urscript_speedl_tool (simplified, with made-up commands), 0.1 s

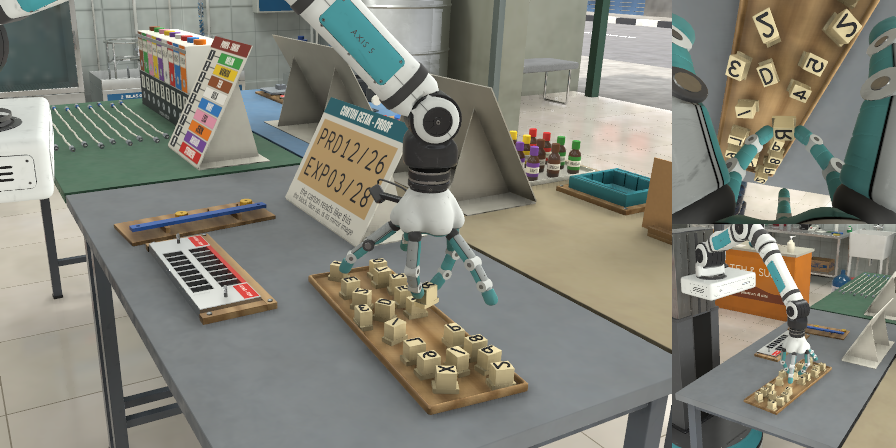R 133 450 997, 0 100 0, 99 0 -16, 155, tips 0 -119 127, 112 -36 129, 12 16 148, -69 95 130, -20 -7 148. Base. Camera 530, 0 34 94, 100 0 0

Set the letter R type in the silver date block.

speedl(in_tool([0.073, -0.182, -0.041, -0.01, 0.00, -1.12]), a=5)
rq_move(7)
set_thumb([0.000, 0.000, 0.000])
set_index([0.000, 0.000, 0.000])
set_middle([0.000, 0.000, 0.000])
set_ring([0.000, 0.000, 0.000])
set_little([0.000, 0.000, 0.000])
set_base([0.000, 0.000, 0.00])
